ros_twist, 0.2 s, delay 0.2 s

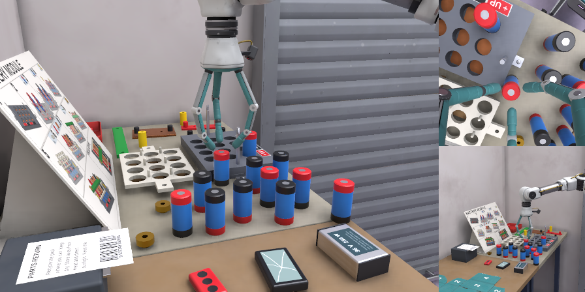R 638 -194 92, 0 0 -100, -7 100 0, 40, tips 0 -27 199, 23 13 199, -23 13 199. Base. Camera 739 512 320, -13 -94 -31, -99 13 -1

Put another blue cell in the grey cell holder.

twist: {linear: {x: 0.004, y: -0.004, z: -0.016}, angular: {x: 0.00, y: 0.00, z: 0.00}}
gripper: {position: 0.040}
thumb: {thumb_x: 0.000, thumb_y: 0.000, thumb_z: 0.000}
index: {index_x: 0.000, index_y: 0.000, index_z: 0.000}
middle: {middle_x: 0.000, middle_y: 0.000, middle_z: 0.000}
cmd_vel: {linear: {x: 0.000, y: 0.000}, angular: {z: 0.00}}
